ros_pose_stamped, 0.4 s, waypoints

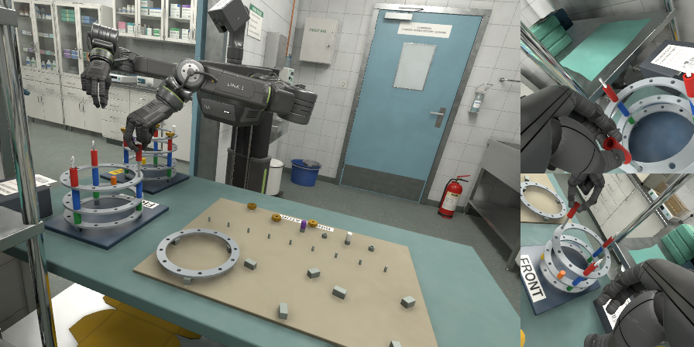R 577 0 259, 0 0 -100, 65 76 0, 30, tips 12 18 105, 20 61 105, 6 60 105, -8 34 55, -18 33 50. L 613 257 201, 3 -18 -98, -100 0 -3, 6, tips 13 -29 104, 20 -47 105, 5 -49 105, -9 -36 47, -18 -35 43. Base. Camera 969 882 400, -76 -56 -33, -62 77 13
right_pose: {position: {x: 0.5775, y: -0.0002, z: 0.2592}, orientation: {x: -0.344, y: -0.939, z: 0.001, w: 0.001}}
right_gripper: {position: 0.0299}
right_thumb: {thumb_x: 0.0123, thumb_y: 0.0180, thumb_z: 0.1048}
right_index: {index_x: 0.0201, index_y: 0.0607, index_z: 0.1054}
right_middle: {middle_x: 0.0056, middle_y: 0.0603, middle_z: 0.1053}
right_ring: {ring_x: -0.0081, ring_y: 0.0338, ring_z: 0.0552}
right_little: {little_x: -0.0182, little_y: 0.0333, little_z: 0.0500}
left_pose: {position: {x: 0.6133, y: 0.2573, z: 0.2010}, orientation: {x: 0.702, y: -0.706, z: 0.074, w: 0.055}}
left_gripper: {position: 0.0060}
left_thumb: {thumb_x: 0.0127, thumb_y: -0.0295, thumb_z: 0.1041}
left_index: {index_x: 0.0197, index_y: -0.0471, index_z: 0.1048}
left_middle: {middle_x: 0.0055, middle_y: -0.0490, middle_z: 0.1046}
left_ring: {ring_x: -0.0089, ring_y: -0.0358, ring_z: 0.0468}
left_little: {little_x: -0.0183, little_y: -0.0349, little_z: 0.0428}
base: {forward: 0.0000, left: 0.0000, turn_left: 0.000}

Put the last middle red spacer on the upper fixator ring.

right_pose: {position: {x: 0.5774, y: -0.0001, z: 0.2593}, orientation: {x: -0.344, y: -0.939, z: 0.001, w: 0.001}}
right_gripper: {position: 0.0301}
right_thumb: {thumb_x: 0.0124, thumb_y: 0.0186, thumb_z: 0.1048}
right_index: {index_x: 0.0194, index_y: 0.0602, index_z: 0.1059}
right_middle: {middle_x: 0.0056, middle_y: 0.0604, middle_z: 0.1053}
right_ring: {ring_x: -0.0081, ring_y: 0.0338, ring_z: 0.0553}
right_little: {little_x: -0.0181, little_y: 0.0333, little_z: 0.0500}
left_pose: {position: {x: 0.6134, y: 0.2574, z: 0.1643}, orientation: {x: 0.702, y: -0.706, z: 0.074, w: 0.055}}
left_gripper: {position: 0.0000}
left_thumb: {thumb_x: 0.0144, thumb_y: -0.0389, thumb_z: 0.1010}
left_index: {index_x: 0.0184, index_y: -0.0409, index_z: 0.1023}
left_middle: {middle_x: 0.0053, middle_y: -0.0449, middle_z: 0.1029}
left_ring: {ring_x: -0.0091, ring_y: -0.0360, ring_z: 0.0465}
left_little: {little_x: -0.0179, little_y: -0.0349, little_z: 0.0427}
